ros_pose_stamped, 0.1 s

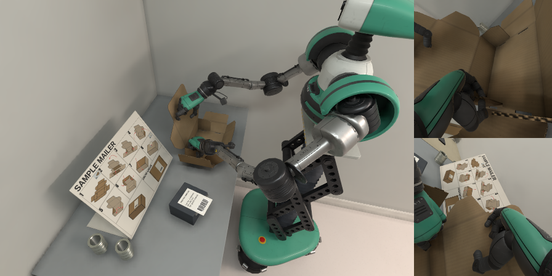R 581 20 203, 34 3 -94, 62 74 25, 36, tips 15 12 112, 15 81 113, 6 44 74, -10 40 66, -21 39 60. L 516 76 47, 33 -3 -94, -52 83 -20, 0, tips 14 -37 105, 19 -52 109, 7 -45 62, -10 -43 56, -22 -41 51. Base. Camera 317 809 878, 14 -71 -69, -98 -21 2
right_pose: {position: {x: 0.5808, y: 0.0195, z: 0.2034}, orientation: {x: 0.349, y: 0.921, z: 0.077, w: 0.157}}
right_gripper: {position: 0.0356}
right_thumb: {thumb_x: 0.0152, thumb_y: 0.0116, thumb_z: 0.1123}
right_index: {index_x: 0.0155, index_y: 0.0806, index_z: 0.1128}
right_middle: {middle_x: 0.0062, middle_y: 0.0438, middle_z: 0.0741}
right_ring: {ring_x: -0.0100, ring_y: 0.0403, ring_z: 0.0658}
right_little: {little_x: -0.0215, little_y: 0.0389, little_z: 0.0595}
left_pose: {position: {x: 0.5163, y: 0.0759, z: 0.0473}, orientation: {x: -0.283, y: 0.944, z: -0.061, w: 0.156}}
left_gripper: {position: 0.0000}
left_thumb: {thumb_x: 0.0143, thumb_y: -0.0371, thumb_z: 0.1050}
left_index: {index_x: 0.0192, index_y: -0.0519, index_z: 0.1088}
left_middle: {middle_x: 0.0066, middle_y: -0.0454, middle_z: 0.0623}
left_ring: {ring_x: -0.0100, ring_y: -0.0434, ring_z: 0.0557}
left_little: {little_x: -0.0219, little_y: -0.0414, little_z: 0.0509}
base: {forward: 0.0000, left: 0.0000, turn_left: 0.000}

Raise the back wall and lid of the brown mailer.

right_pose: {position: {x: 0.5739, y: 0.0146, z: 0.2003}, orientation: {x: 0.350, y: 0.920, z: 0.078, w: 0.158}}
right_gripper: {position: 0.0363}
right_thumb: {thumb_x: 0.0153, thumb_y: 0.0113, thumb_z: 0.1123}
right_index: {index_x: 0.0149, index_y: 0.0826, index_z: 0.1129}
right_middle: {middle_x: 0.0062, middle_y: 0.0438, middle_z: 0.0742}
right_ring: {ring_x: -0.0100, ring_y: 0.0403, ring_z: 0.0659}
right_little: {little_x: -0.0213, little_y: 0.0389, little_z: 0.0596}
left_pose: {position: {x: 0.5161, y: 0.0813, z: 0.0350}, orientation: {x: -0.286, y: 0.944, z: -0.055, w: 0.152}}
left_thumb: {thumb_x: 0.0195, thumb_y: -0.0550, thumb_z: 0.0950}
left_index: {index_x: 0.0234, index_y: -0.0345, index_z: 0.0956}
left_middle: {middle_x: 0.0066, middle_y: -0.0446, middle_z: 0.0625}
left_ring: {ring_x: -0.0103, ring_y: -0.0428, ring_z: 0.0560}
left_little: {little_x: -0.0216, little_y: -0.0414, little_z: 0.0508}
